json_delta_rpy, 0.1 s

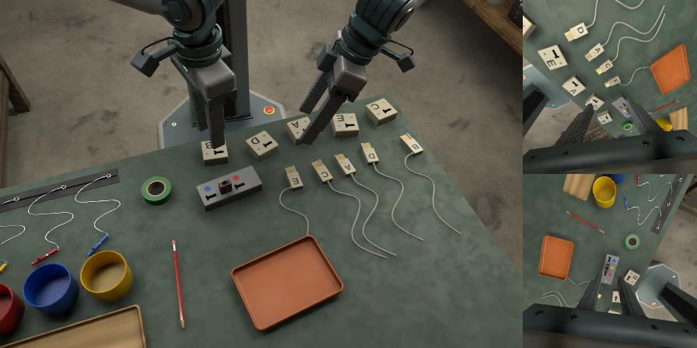R 684 -67 205, 0 0 -100, -93 -36 0, 37. L 648 120 153, 0 -39 -92, 96 -24 10, 78. Camera 1198 -74 770, -58 11 -81, 19 98 -1

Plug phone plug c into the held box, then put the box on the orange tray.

{"left": {"position": {"x": 0.9, "y": -12.0, "z": -6.8}, "rotation": {"roll": -1.0, "pitch": 1.3, "yaw": 3.8}}}
